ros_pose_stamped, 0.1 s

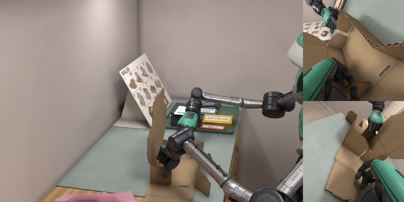R 559 -239 2, 7 19 -98, 4 98 19, 29, tips 15 16 107, 16 76 108, 6 44 74, -10 40 66, -21 39 59. L 575 111 35, 43 4 -90, -8 100 0, 0, tips 18 -36 105, 20 -50 106, 6 -45 63, -10 -43 56, -22 -42 51. Base. Camera 240 1416 736, 26 -91 -31, -96 -27 -1
right_pose: {position: {x: 0.5589, y: -0.2394, z: 0.0023}, orientation: {x: 0.021, y: 0.995, z: 0.095, w: 0.032}}
right_gripper: {position: 0.0291}
right_thumb: {thumb_x: 0.0150, thumb_y: 0.0157, thumb_z: 0.1073}
right_index: {index_x: 0.0165, index_y: 0.0760, index_z: 0.1078}
right_middle: {middle_x: 0.0060, middle_y: 0.0436, middle_z: 0.0742}
right_ring: {ring_x: -0.0097, ring_y: 0.0400, ring_z: 0.0661}
right_little: {little_x: -0.0209, little_y: 0.0391, little_z: 0.0593}
left_pose: {position: {x: 0.5747, y: 0.1114, z: 0.0353}, orientation: {x: -0.038, y: 0.974, z: 0.010, w: 0.222}}
left_gripper: {position: 0.0000}
left_thumb: {thumb_x: 0.0179, thumb_y: -0.0359, thumb_z: 0.1051}
left_index: {index_x: 0.0195, index_y: -0.0503, index_z: 0.1064}
left_middle: {middle_x: 0.0064, middle_y: -0.0447, middle_z: 0.0626}
left_ring: {ring_x: -0.0103, ring_y: -0.0427, ring_z: 0.0560}
left_little: {little_x: -0.0219, little_y: -0.0417, little_z: 0.0506}
base: {forward: 0.0000, left: 0.0000, turn_left: 0.000}

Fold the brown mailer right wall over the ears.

right_pose: {position: {x: 0.5602, y: -0.2326, z: 0.0011}, orientation: {x: 0.020, y: 0.994, z: 0.101, w: 0.029}}
right_gripper: {position: 0.0275}
right_thumb: {thumb_x: 0.0159, thumb_y: 0.0175, thumb_z: 0.1069}
right_index: {index_x: 0.0165, index_y: 0.0761, index_z: 0.1079}
right_middle: {middle_x: 0.0060, middle_y: 0.0438, middle_z: 0.0739}
right_ring: {ring_x: -0.0097, ring_y: 0.0400, ring_z: 0.0662}
right_little: {little_x: -0.0206, little_y: 0.0391, little_z: 0.0593}
left_pose: {position: {x: 0.5780, y: 0.1130, z: 0.0215}, orientation: {x: -0.037, y: 0.976, z: 0.011, w: 0.215}}
left_thumb: {thumb_x: 0.0208, thumb_y: -0.0575, thumb_z: 0.0920}
left_index: {index_x: 0.0237, index_y: -0.0324, index_z: 0.0933}
left_ring: {ring_x: -0.0104, ring_y: -0.0429, ring_z: 0.0560}
left_little: {little_x: -0.0215, little_y: -0.0417, little_z: 0.0505}
base: {forward: -0.0002, left: 0.0001, turn_left: 0.001}
